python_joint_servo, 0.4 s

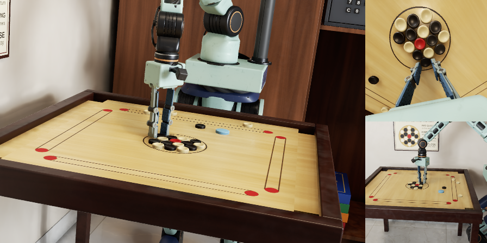R joints 27 46 28 96 -29 46 -46, 552 -66 25, 0 0 -100, 87 -50 0, 34. Torso joints 205. Base. Camera 1981 273 428, -95 -18 -25, -22 97 11
arm.servo_j([0.480, 0.801, 0.497, 1.675, -0.507, 0.794, -0.801])
arm.gripper.move(0.034)
torso.move(0.205)
base.move(0.000, 0.000, 0.000)

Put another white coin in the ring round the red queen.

arm.servo_j([0.483, 0.793, 0.501, 1.676, -0.502, 0.802, -0.805])
arm.gripper.move(0.046)
